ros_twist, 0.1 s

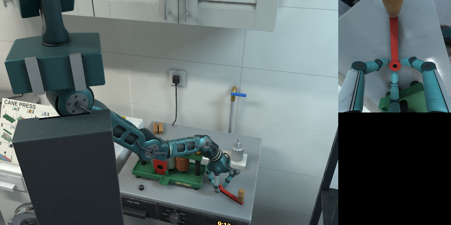R 239 -511 870, -7 -4 -100, -3 100 -4, 36, tips 0 -27 151, 24 14 152, -21 12 151. Base. Camera -782 -109 1929, 83 -16 -54, -20 -98 -2

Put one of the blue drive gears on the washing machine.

twist: {linear: {x: 0.000, y: 0.000, z: 0.039}, angular: {x: 0.00, y: 0.00, z: 0.00}}
gripper: {position: 0.061}
thumb: {thumb_x: 0.000, thumb_y: 0.000, thumb_z: 0.000}
index: {index_x: -0.004, index_y: -0.005, index_z: 0.009}
middle: {middle_x: 0.000, middle_y: 0.000, middle_z: 0.000}
cmd_vel: {linear: {x: 0.000, y: 0.000}, angular: {z: 0.00}}
